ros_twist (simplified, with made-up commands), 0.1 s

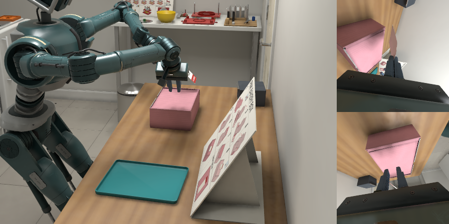R 541 -91 155, 2 54 -84, -100 2 -1, 20. L 511 125 187, 77 -49 -41, 47 1 88, 0. Base. Camera 762 -1706 723, -14 92 -38, 99 15 0

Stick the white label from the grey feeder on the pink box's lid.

right_twist: {linear: {x: 0.000, y: 0.000, z: 0.000}, angular: {x: 0.00, y: 0.00, z: 0.00}}
right_gripper: {position: 0.020}
left_twist: {linear: {x: -0.042, y: -0.214, z: -0.020}, angular: {x: 0.02, y: -0.02, z: -0.16}}
left_gripper: {position: 0.000}
cmd_vel: {linear: {x: 0.000, y: 0.000}, angular: {z: 0.00}}
